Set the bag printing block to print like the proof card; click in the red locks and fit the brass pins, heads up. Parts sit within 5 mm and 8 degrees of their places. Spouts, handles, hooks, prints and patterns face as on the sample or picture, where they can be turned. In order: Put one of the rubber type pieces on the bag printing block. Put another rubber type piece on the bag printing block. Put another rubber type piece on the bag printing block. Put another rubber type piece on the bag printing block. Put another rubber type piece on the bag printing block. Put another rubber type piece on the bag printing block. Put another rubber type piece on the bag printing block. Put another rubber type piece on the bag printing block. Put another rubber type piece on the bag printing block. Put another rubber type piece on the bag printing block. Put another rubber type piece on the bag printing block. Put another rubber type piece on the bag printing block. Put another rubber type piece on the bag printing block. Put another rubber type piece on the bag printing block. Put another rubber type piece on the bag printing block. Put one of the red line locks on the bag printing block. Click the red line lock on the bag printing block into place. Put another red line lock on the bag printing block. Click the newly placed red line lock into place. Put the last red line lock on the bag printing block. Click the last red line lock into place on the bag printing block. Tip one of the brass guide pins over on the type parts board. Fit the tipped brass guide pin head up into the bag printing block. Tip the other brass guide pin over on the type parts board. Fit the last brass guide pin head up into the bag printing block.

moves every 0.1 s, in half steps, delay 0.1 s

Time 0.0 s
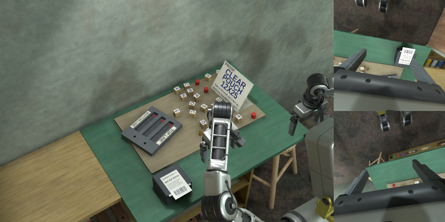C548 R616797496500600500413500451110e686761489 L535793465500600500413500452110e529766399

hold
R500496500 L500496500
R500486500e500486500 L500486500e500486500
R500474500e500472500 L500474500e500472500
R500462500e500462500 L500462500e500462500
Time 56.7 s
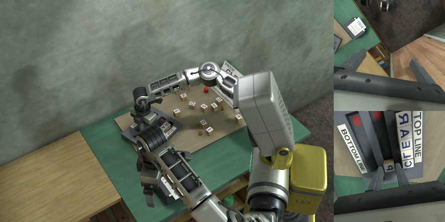C548 R464848540500600500577500437031e533776551 L484754408500600500478500403110e529727359

R553490545500490500500
R579500566500486500500e573482559
R594500578501484498500e589490563
R601500583501484498500e602500562
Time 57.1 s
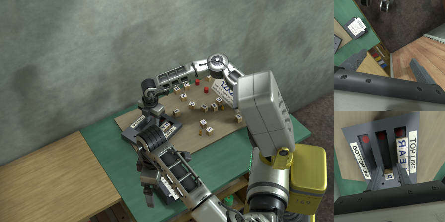C548 R474845548500600500582500442037e544772560 L484754408500600500478500403110e529727359

R602500585500484500500e607510555
R602504585500484500500e607514544
R601508583501484498500e603522534
R596518579501484498500e597534526
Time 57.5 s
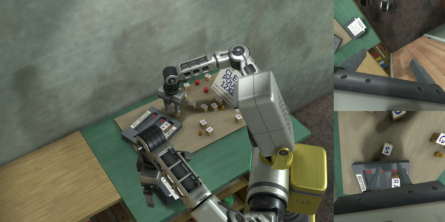C548 R499845568500600500589500454037e572775573 L484754408500600500478500403110e529727359

R589524574500484500500
R569524555500488500500
R542516534501492498500
R518508516
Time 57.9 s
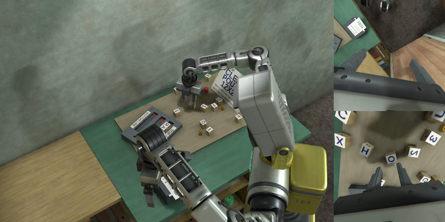C548 R516850582499600500593501463037e587781576 L484754408500600500478500403110e529727359

hold
hold
hold
R500514500
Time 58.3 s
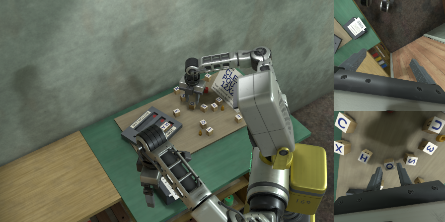C548 R517850583500600500593500464037e587781576 L484754408500600500478500403110e529727359

R502528501
R502530501
R500520500
R500510500
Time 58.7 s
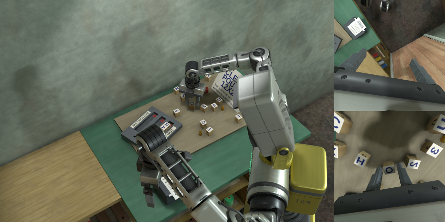C548 R517855583500600500593500464037e586781576 L484754408500600500478500403110e529727359

hold
hold
R500500500499500502463
hold
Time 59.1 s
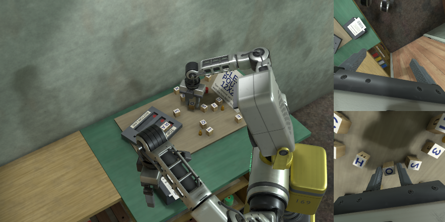C548 R517856583500600500593500464036e586782576 L484754408500600500478500403110e529727359

hold
hold
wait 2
R496486499500486500500
R490470494500470500500
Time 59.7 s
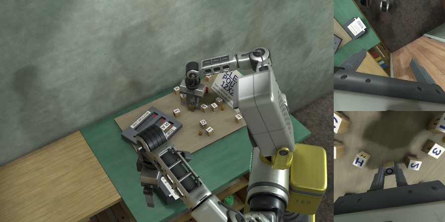C548 R517856583500600500593500464025e587782576 L484754408500600500478500403110e529727359

R476452484500446500500
R463444475501428498500
R448458469501416498500
R436480466500412500500e439480491
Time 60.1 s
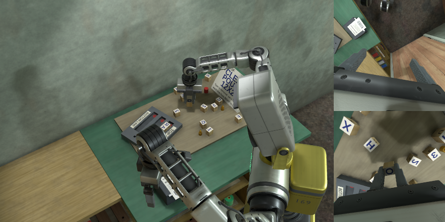C548 R511846579500600500600500507025e580779575 L484754408500600500478500403110e529727359

R431494468500412500500e428482487
R430498470500412500500e429486483
R431500468500412500500e433490480
R433500467500412500500
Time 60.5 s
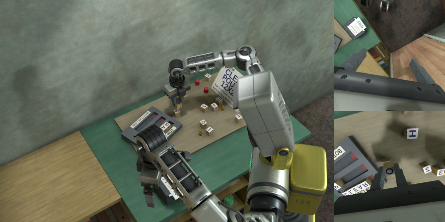C548 R496844573500600500575499566025e565776572 L484754408500600500478500403110e529727359

R434500465499412502500
R436502462499410502500
R438500456500410500500
R444500452500412500500
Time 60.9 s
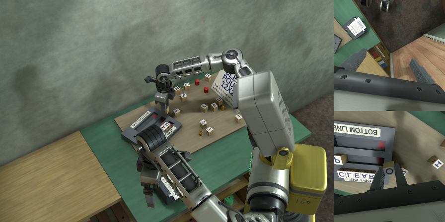C548 R484844566500600500527500596025e555776567 L484754408500600500478500403110e529727359

R450500446500412500500
R454502441500412500500
R461510440499412502500e458504470
R471518443499418502500e469502475
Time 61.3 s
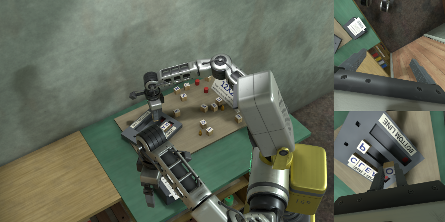C548 R472845553500600500456500590025e541778559 L484754408500600500478500403110e529727359

R480518458500438500500
R488514471500460500500
R495508485500480500500
hold
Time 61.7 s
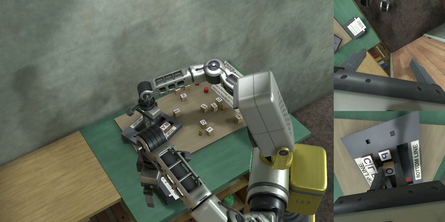C548 R468848545500600500424500565025e538779556 L484754408500600500478500403110e529727359

hold
hold
R500502500500500500500
R501506498500498500500
R499508497
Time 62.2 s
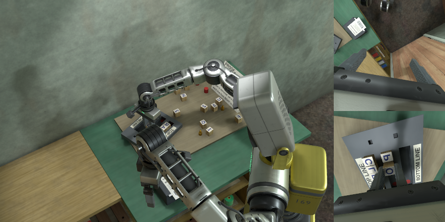C548 R468849544500600500423500563025e538779556 L484754408500600500478500403110e529727359

R499510497
R498510499
R498512499
R499514497
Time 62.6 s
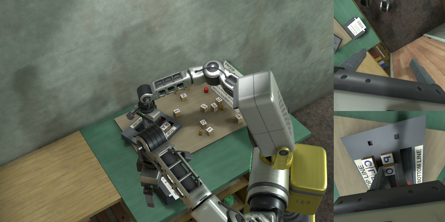C548 R468851544500600500422500563025e537780555 L484754408500600500478500403110e529727359

R499512497
R500508500
R500504500
hold
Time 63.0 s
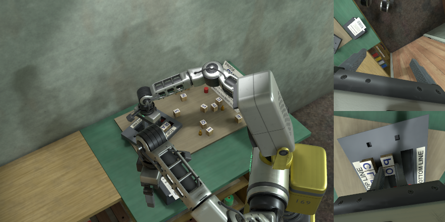C548 R468853544500600500422500563025e537781555 L484754408500600500478500403110e529727359

hold
R500500500500500500510
R500500500500500500506
hold
hold
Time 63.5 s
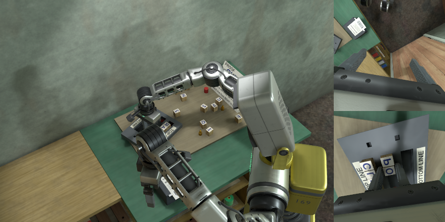C548 R467853544500600500423500563031e537781555 L484754408500600500478500403110e529727359

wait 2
R500486500
R500472500
R504468501
R510474506500500500506
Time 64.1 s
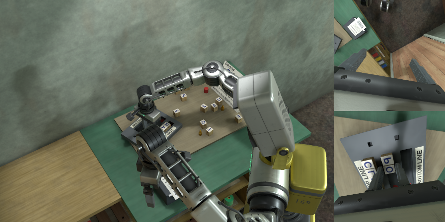C548 R468849544500600500422500563031e537779556 L484754408500600500478500403110e529727359

R531484519
R558494532500502500500
R588500550500506500500
R606500559500508500500
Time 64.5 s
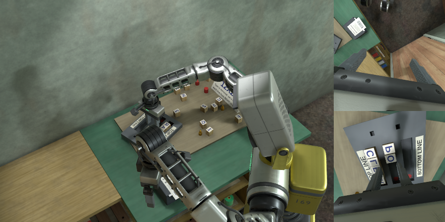C548 R477846549500600500423500564037e549777564 L484754408500600500478500403110e529727359

R615500563500510500500
R615500563498510499500
R614500564498510499500
R614502564501508498500
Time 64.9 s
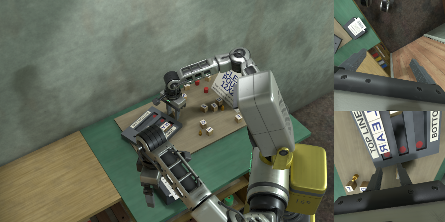C548 R498846560499600500427499569037e568778573 L484754408500600500478500403110e529727359

R614500564501510498500
R614500564501510498500
R614500564500510500500
R612502564498508499500
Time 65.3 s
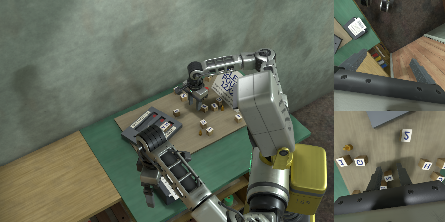C548 R522846574499600500432499574037e594784575 L484754408500600500478500403110e529727359

R604510558499508497500e592536474
R592516551501508498500
R561518535
R535514520501502498500
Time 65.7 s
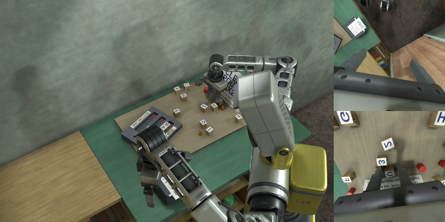C548 R544848586499600500437500578037e615791570 L484754408500600500478500403110e529727359

R512508509
hold
hold
hold
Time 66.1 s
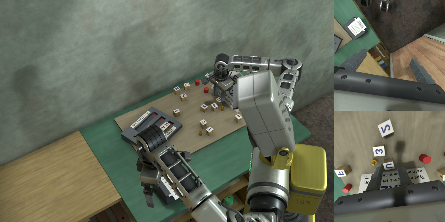C548 R549850589500600500438500578037e618792569 L484754408500600500478500403110e529727359

R498514499
R499528497
R501530498
R500522500
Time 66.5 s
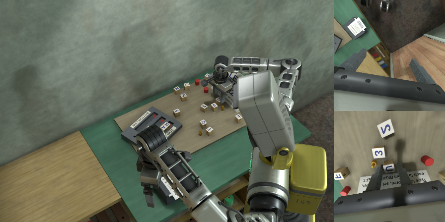C548 R549855589500600500438500578037e618791569 L484754408500600500478500403110e529727359

hold
hold
R500500500
R500500500500498500463
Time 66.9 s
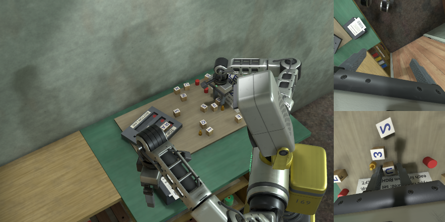C548 R549856589500600500438500578037e617791569 L484754408500600500478500403110e529727359

hold
R500500500500500500500
hold
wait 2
R500486500
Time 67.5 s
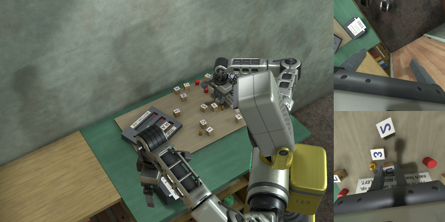C548 R549856589500600500437500578025e617791569 L484754408500600500478500403110e529727359

R500468500500502500500
R500450500500516500500
R497444497500536500500
R480460490500560500500
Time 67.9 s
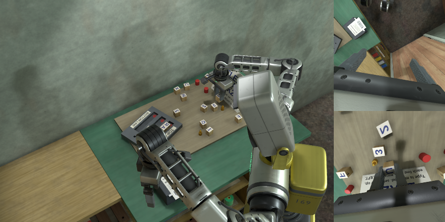C548 R549848589500600500444500583025e618791569 L484754408500600500478500403110e529727359

R458482481500578500500e464496514
R429496472500588500500
R406498467500590500500
R393502466500590500500
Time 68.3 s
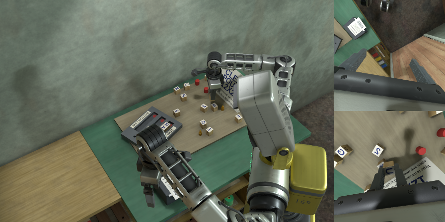C548 R537844584500600500498500600025e611789572 L484754408500600500478500403110e529727359

R387500470500592500500
R385500474499592502500
R385500474501592503500
R387500470502592501500e383470486
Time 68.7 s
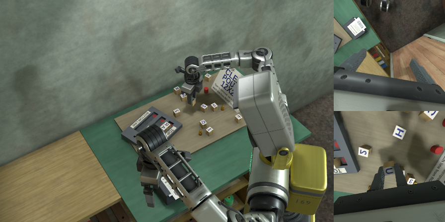C548 R510845577500600500567500575025e582780575 L484754408500600500478500403110e529727359

R387498466500592500500
R389496460501592503500
R398500449502592501500
R406502433502590501500
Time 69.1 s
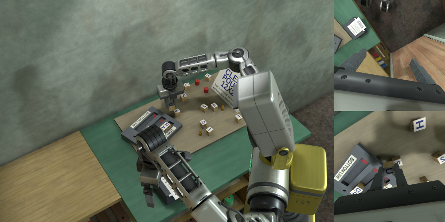C548 R487844569501600500599499516025e558777569 L484754408500600500478500403110e529727359

R417502422499590502500
R439510420499590502500
R460516428500586500500e451498466
R476518452500566500500e469494475
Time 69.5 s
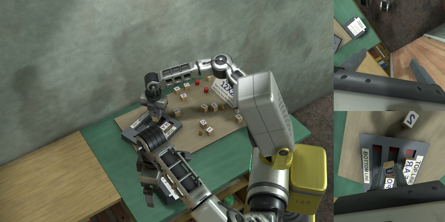C548 R473847552501600500589500454025e543776560 L484754408500600500478500403110e529727359

R488514476500544500500e484500487
R498508493500522500500
hold
hold
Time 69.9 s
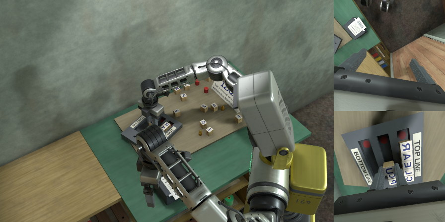C548 R472848549501600500577500436025e541776558 L484754408500600500478500403110e529727359

R500500500
hold
R499504497499500502500
R497508497
R499510497
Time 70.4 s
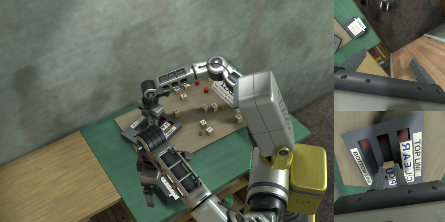C548 R472849549500600500577500437025e541777558 L484754408500600500478500403110e529727359

R499510497
R498512499
R498512499
R498512499
